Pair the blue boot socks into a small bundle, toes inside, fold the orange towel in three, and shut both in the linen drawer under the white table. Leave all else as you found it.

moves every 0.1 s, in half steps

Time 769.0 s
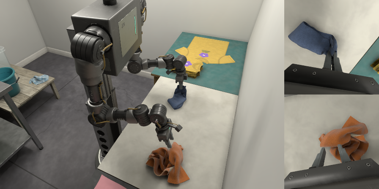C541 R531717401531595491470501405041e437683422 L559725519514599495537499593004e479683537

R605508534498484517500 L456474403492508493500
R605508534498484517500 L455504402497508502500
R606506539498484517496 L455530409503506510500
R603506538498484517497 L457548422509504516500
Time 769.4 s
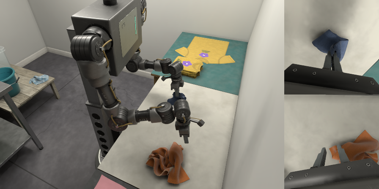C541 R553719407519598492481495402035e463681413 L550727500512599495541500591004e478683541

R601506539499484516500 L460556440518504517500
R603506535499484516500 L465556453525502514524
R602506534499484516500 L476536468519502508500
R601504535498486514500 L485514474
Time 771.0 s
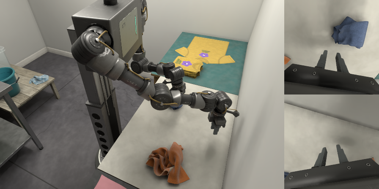C541 R590721421501600491502491400032e513652420 L551721478516598491569496573028e487683535

R498500501 L526500471512536496500
L526500471512536496500
L527500470511536494500
L529500471511536494500
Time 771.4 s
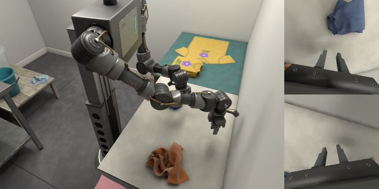C541 R590721421501600491502491400032e513652420 L556721472517598495585488552031e497682531

L529500471511536494500
L526500471511536494500
L526500471512536496503
L527500470512534496500
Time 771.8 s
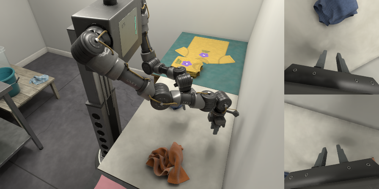C541 R590721421501600491502491400032e513652420 L562721466520598499595481527031e507679527

L529500471511536494500
L529500471511536494500
L523500478509528496500
L512498486
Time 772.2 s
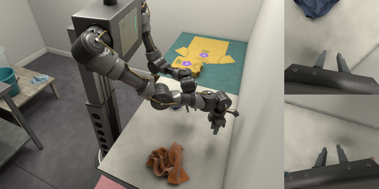C541 R590721421501600491502491400032e513652420 L567721461523597501597477504034e516676523

L502498496502504499500
hold
L498500501
hold
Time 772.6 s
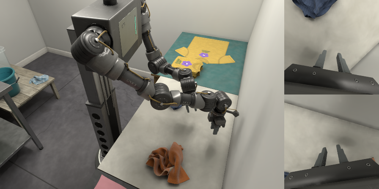C541 R590721421501600491502491400032e513652420 L567721461523597502597477503034e517675523

B500500493
B500500480
R498500497 B500500464
B500500451
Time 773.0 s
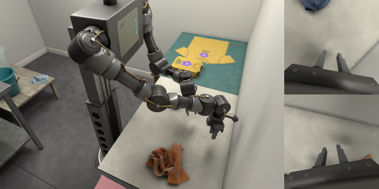C541 R585721410500600490495490401032e509652417 L565721452523597499597477496034e519675519

R498500494 L498498494 B500500440
B500500433
R499500499 B500500430
B500500430
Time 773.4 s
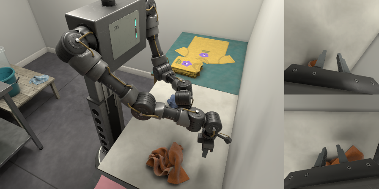C541 R565721383498600491474491404032e494652406 L555721428523597495594477476034e523675504

B500500434
B500500441
B500500451
B500500463
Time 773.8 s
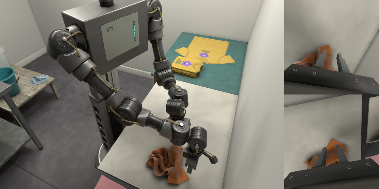C541 R545721365497600492458491410032e478652399 L543721411522597491589477460034e525675490

R503498504 L501500503 B500500478
L503500504
R505498504
hold
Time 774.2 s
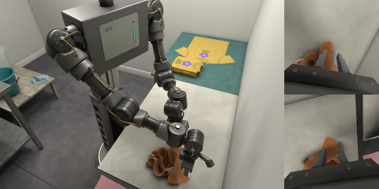C541 R543721363496600492456491411032e474652398 L541721409521597491588477458034e525675487

hold
hold
R504518497496498485500 L500518500505500509500
R510534498494496471500 L504536502507500517500
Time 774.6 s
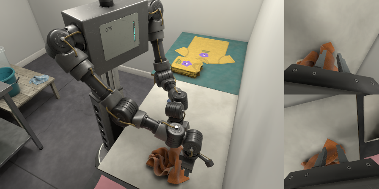C541 R544723363503599490457492410032e473654398 L542724409517598493589481458034e524675487

R512544499493494463500 L503544504508500520500
R514540498492494462500 L501542503508502520500
R511540496493494463500 L501542503508502520500
R510540498493494468500 L502542501507500517500
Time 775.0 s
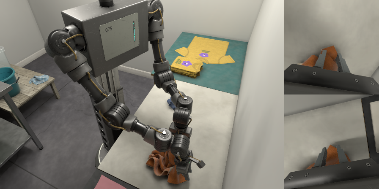C541 R546732362529595486459499409032e463664402 L542733409503600499590496456034e524674483

R505548498496496480500 L502548501505500512500
R502554501497498492500 L502554501
R503540499 L504542502
R501524503500500500490 L501524503498500499490
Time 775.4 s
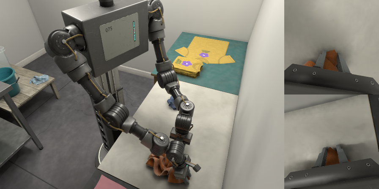C541 R547740362535593485460500408032e462664402 L542741409500600500590500456034e528672481

R499510502 L502510501498500499490
R498510504502500501490 L502510501500500500490
R500510504501500503490 L504510500502500501490
R499510502499500502490 L504510500503500499490
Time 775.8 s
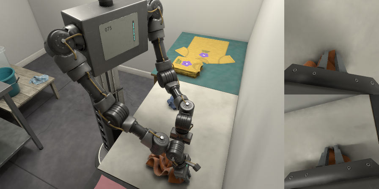C541 R547740363535592485461500408013e462664402 L543741409500600499590500456016e528671481

L504510500501500498490e496504505
R496510498501500503497 Le485508508
Le482508509
R498510499501500503495 L502510501502500501493e483508507
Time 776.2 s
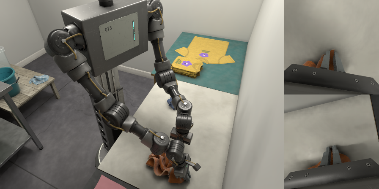C541 R548740363535592485461500408005e462664403 L543741409500600499590499456007e526672481

L502510501502500501493
L502510501
R498510499
R498506499 L502508501501500498500
R498482499497504496500 L502482501500508491500
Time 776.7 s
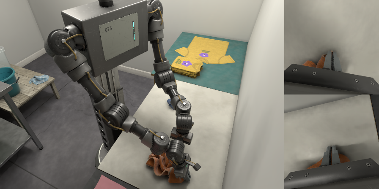C541 R548740363535592485461500408005e462664403 L543741409500600500590500456004e525673482

R498450499495506491500 L502450501500518482500
R500434500495506488500 L504434497498524477495
R497436501494504486500 L503438499498524477500
R498446499494504486500 L505446498499524475500
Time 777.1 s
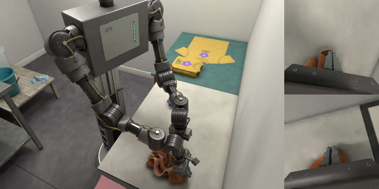C541 R547729363541589480457500410005e455670406 L544730409515599498581487444001e526674485

R500452496494506486500 L508450497499524475500
R503452495494506486500 L507452495498524477500
R502454496494506486500 L509452495500524478500
R502452496494506486500 L507452495500524478500
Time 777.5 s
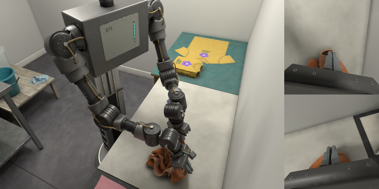C541 R548719362549583474453500412005e449673409 L545720408531595493567473431001e531674487

R499454497493506488500 L507454495498524477500
R499470497495504491500 L504470497499516484500
R501488498
R501500498
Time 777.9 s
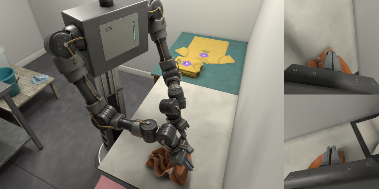C541 R547713362554579470451500413005e447674409 L546713407540591488555466424001e535673488

hold
hold
hold
hold
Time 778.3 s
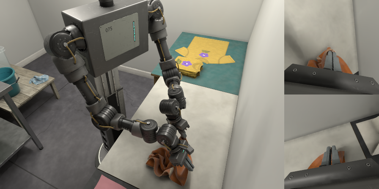C541 R547713362554579470451500413005e447674409 L546713407540591488555466424001e535673488

L500500500 B496500502
B486500507
B472500514
B458499521
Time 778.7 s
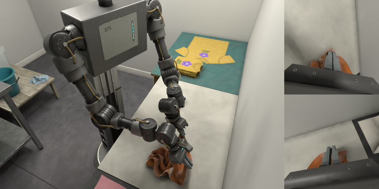C541 R546714367554579472453501412005e444674414 L544714412540591490557467425001e531673493

R495490511 B448499526
B443499528
B444499527
B449499526
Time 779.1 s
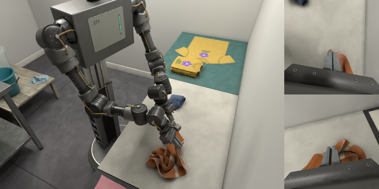C541 R538712394556579475460500409005e433674430 L532713439541591492562466430001e513673517

B457499521
R502504497 B469499515
B484500507
hold
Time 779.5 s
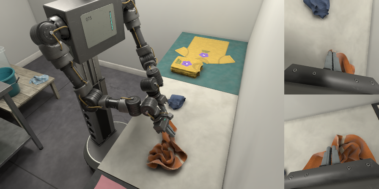C541 R532712409558579478464500407005e426674440 L524713453542591494566465433001e502673530

R505506493502498501500
hold
hold
hold
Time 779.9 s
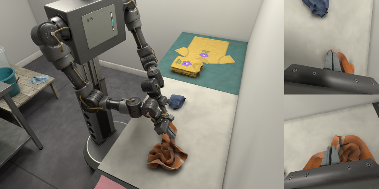C541 R533713407557579479465501406005e426674440 L525714452541591495566466433001e502673530

hold
hold
hold
R504470488497502493500 L522470489501510488500
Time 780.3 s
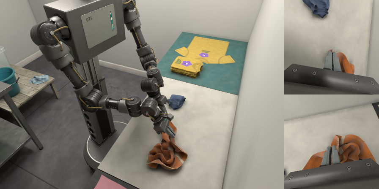C541 R533713407557579479465501406005e426674440 L525714452541591494566466433001e502673530

R505436479496504488500 L541436482502522480500
R505420475494506484500 L552418480501528474500
R507422476494508484500 L551422479501526474500
R508422474494508484500 L555420477501526474500
